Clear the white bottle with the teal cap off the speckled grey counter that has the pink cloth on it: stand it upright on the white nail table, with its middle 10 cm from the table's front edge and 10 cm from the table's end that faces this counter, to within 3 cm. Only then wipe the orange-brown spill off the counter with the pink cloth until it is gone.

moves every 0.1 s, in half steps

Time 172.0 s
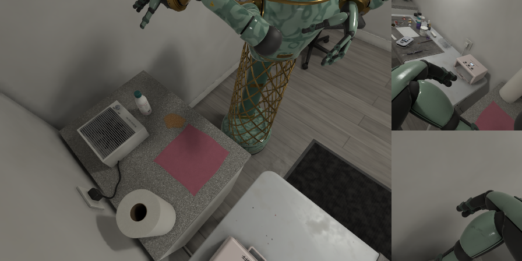C562 R454578386419551472469502595081t513490603i518589604m503590605e541583358 L571584352415549479465478591081t513510603i518411604m503411605e653552390

R502500503t500501500i500499500m500499500 L502500503
R502506503t500503501i500498501
R501516502502498499500t500508502i500495501m500497500
R500532500502496496500t500501500i500499500m500499500
R499552498503492493500t500499500i500501500m500499500 L501500502
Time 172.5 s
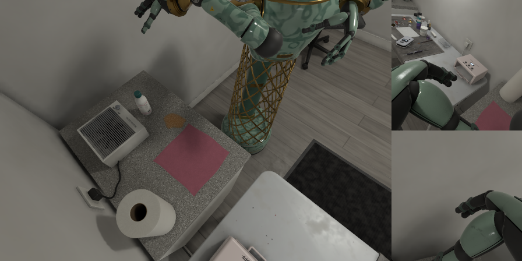C562 R453583386420553471467501594080t513494604i518585605m503588605e542584358 L571584352415549479465478591081t513510603i518411604m503411605e653552391

R498572497503490491500i500502500
R497588495505490490500i500501500
R495596496507488488500
R495598496507486488500e501540494
R495598496506488487500e496546493
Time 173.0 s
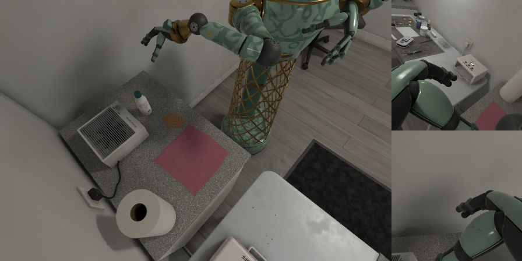C562 R452609383430562466456499590081t513491604i518587605m503588605e544592357 L571584352415549479465478591081t513510603i518411604m503411605e653552390

R494598494506488487500e492552498
R493596493506486487500
R492594491506488487500
R489586490505488490500
R486574490506490491500
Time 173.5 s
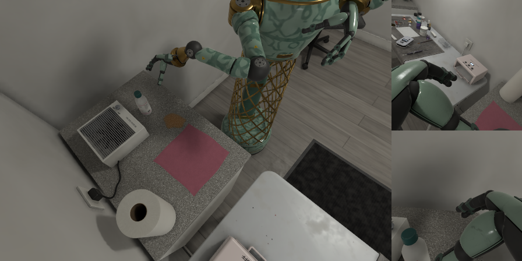C562 R450634380441572463446499584081t513491604i518587605m503588605e540607357 L571584352415549479465478591081t513510603i518411604m503411605e653552391

R485552491505492492500
R487530492501496494500
R493514497501498497500
hold
hold
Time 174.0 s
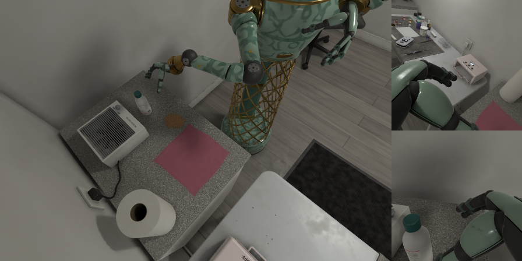C562 R447641378445574463444500583081t513491604i518587605m503588605e537612358 L571584352415549479465478591081t513510603i518411604m503411605e653552391

R501498502
hold
R499500503t500507501i500495501m500495500
R494506499500502500500i500489501m500489500
R485516495500504500500i500490500
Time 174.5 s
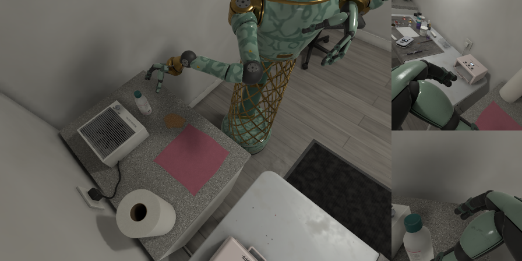C562 R446642378444574463445500583070t513497605i518580606m503581605e536611358 L571584352415549479465478591081t513510603i518411604m503411605e653552391

R470530491498506501500t500504500i500497499m500495500
R458542487498508501500i500499499m500498500
R455548482500506500500t500503500
R456550481500504500500t500501500i500497500m500499500
R466544484t500505501i500495501m500497500
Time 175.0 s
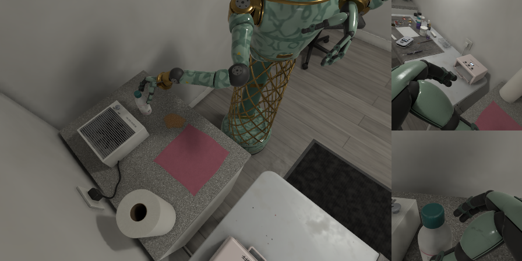C562 R434654373442574466449500586063t513501605i518576605m503577605e526614359 L570584352415549479465478591081t513510603i518411604m503411605e653552391

R475534488t500501500i500499500m500499500
R485522491t500505500i500497500m500498500
R492512495t500508500i500495500m500497500
R498504501t500498500i500501500m500501500
Rt500496499i500504500
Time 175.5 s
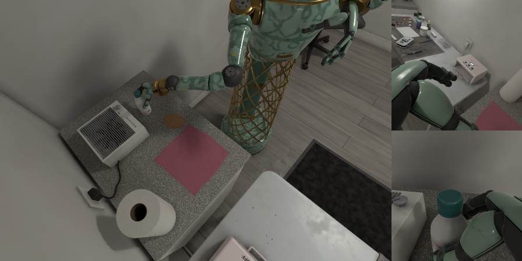C562 R430659371442574466449500586055t513505605i518572606m503575605e522616360 L571584352415549479465478591081t513510603i518411604m503411605e653552391

hold
Rt500498499
R502500503
Rt500502500i500499500m500499500
Rt500506500i500495500m500495500
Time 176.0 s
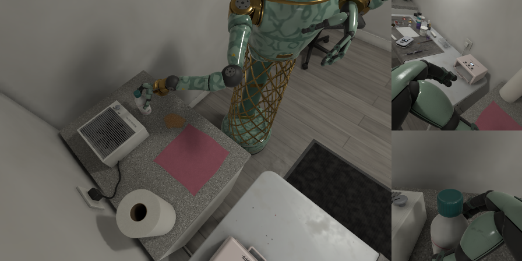C562 R430659371442574466449500586061t513503604i518576605m503576605e522616360 L571584352415549479465478591081t513510603i518411604m503411605e653552391

Rt500506500
Rt500506500i500495500m500495500
Rt500505500i500495500m500495500
Rt500505500i500495500m500495500
Rt500505500i500495500m500495500
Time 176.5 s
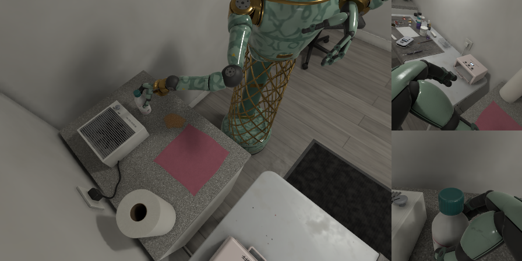C562 R430659371442574466449500586045t513510604i518568605m504568605e522616360 L571584352415549479465478591081t513510603i518411604m503411605e653552391

Rt500504500i500495500m500495500
Rt500499500i500499500m500499500
Rt500505500i500498500m500499500
R502498503t500510499i500495499m500498499
Rt501514498i500493499m500497499
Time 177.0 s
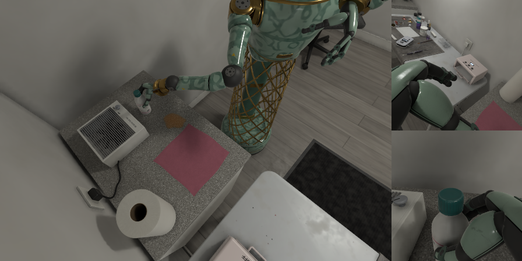C562 R430659371442574466449500586043t513511604i518566605m503567605e522616360 L571584352415549479465478591081t513510603i518411604m503411605e653552391

Rm500496499
Rt501513498i500492499m500495499e495488496
Ri499491499m500494499e487466492
Re479448490
Re474444493
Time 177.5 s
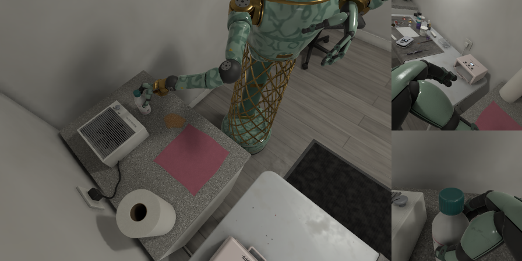C562 R430659371442574466449500586041t513512604i517566605m503566605e519609359 L571584352415549479465478591081t513510603i518411604m503411605e653552391

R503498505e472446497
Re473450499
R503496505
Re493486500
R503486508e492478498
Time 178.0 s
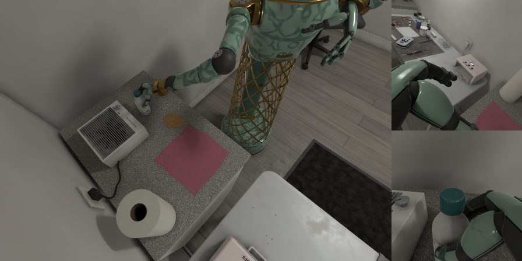C562 R430659370442574466449500586041t513512604i517565605m503566605e514599359 L570584352415549479465478591081t513510603i518411604m503411605e653552391

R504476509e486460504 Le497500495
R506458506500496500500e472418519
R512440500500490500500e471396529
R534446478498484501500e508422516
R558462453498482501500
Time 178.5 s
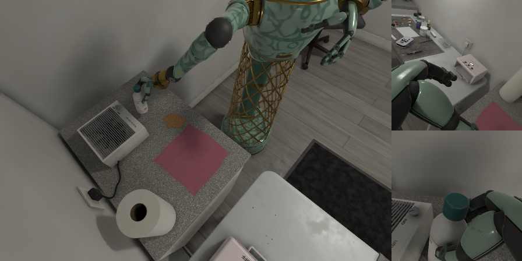C562 R433648368445574462443500582040t513512604i517566605m503565605e510579363 L570584352415549479465478591081t513510603i518411604m503411605e654552391

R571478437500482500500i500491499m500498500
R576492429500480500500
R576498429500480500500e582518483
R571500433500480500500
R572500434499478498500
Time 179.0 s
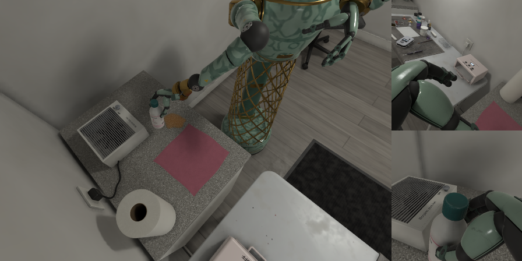C562 R455645345453574452428499569040t512513604i517566606m503565605e532579358 L571584351415549479465478591081t513510603i518411604m503411605e653552391

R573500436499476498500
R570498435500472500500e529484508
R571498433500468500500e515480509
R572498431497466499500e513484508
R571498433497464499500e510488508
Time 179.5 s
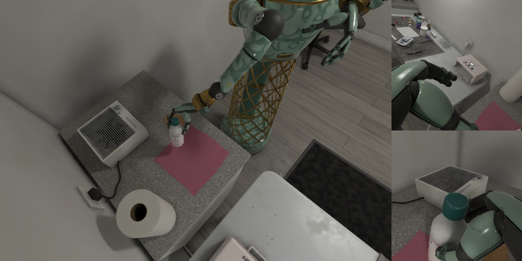C562 R475645326469574441411500546040t512513604i517566606m503565605e540574361 L571584352415549479465478591081t513510603i518411604m503411605e653552391

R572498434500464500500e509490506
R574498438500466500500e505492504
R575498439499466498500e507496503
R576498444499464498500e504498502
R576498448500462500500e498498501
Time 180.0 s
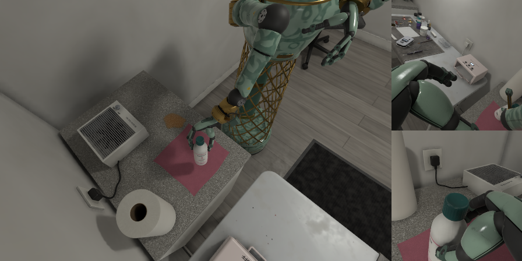C562 R496645308490575434401500514040t512513604i517566606m503565605e543572362 L571584352415549479465478591081t513510603i518411604m503411605e653552391

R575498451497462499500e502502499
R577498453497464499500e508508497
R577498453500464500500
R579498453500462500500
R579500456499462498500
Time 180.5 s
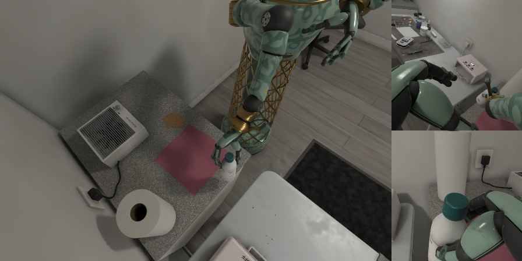C562 R518645293513574435402500480040t512513604i517566606m503565605e545573363 L571584352415549479465478591081t513510603i518411604m503411605e653552391

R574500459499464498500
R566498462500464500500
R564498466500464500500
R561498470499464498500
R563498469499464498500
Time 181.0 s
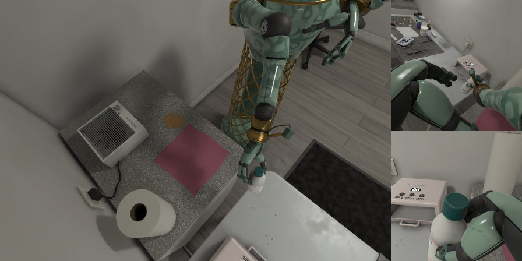C562 R538645283535574443415500448040t512513604i517566606m503565605e545576361 L571584352415549479465478591081t513510603i518411604m503411605e653552391

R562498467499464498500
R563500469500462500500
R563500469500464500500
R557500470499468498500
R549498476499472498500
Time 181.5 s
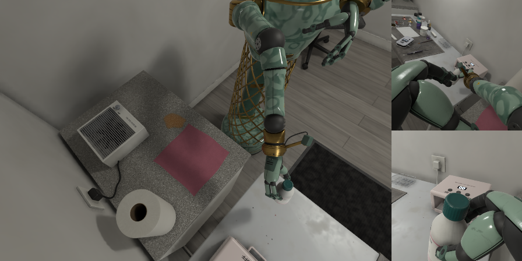C562 R555645273551574457436500423040t512513604i517566606m503565605e543584358 L571584351415549479465478591081t513510603i518411604m503411605e653552391

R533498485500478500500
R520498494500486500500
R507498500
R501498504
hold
